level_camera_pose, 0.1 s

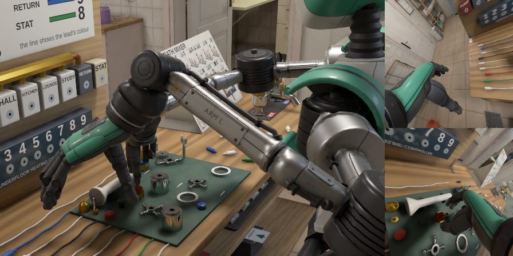R -143 572 1154, 0 100 0, -20 0 98, 46, tips 15 16 125, 23 78 125, 6 77 126, -10 40 66, -22 39 60. L -150 375 686, -1 100 0, 100 1 -2, 96, tips 15 12 123, 21 -106 124, 4 -106 125, -13 -107 122, -28 -104 102. Base. Camera 648, 0 36 93, 100 0 0
R464643539500600500480500598046t500500500i500500500m500500500r500500500l500500500 L462594421499600500600501498096t500500500i500500500m500500500r500500500l500500500 B500500500

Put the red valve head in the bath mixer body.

R464649539500600501480499598046t500500499
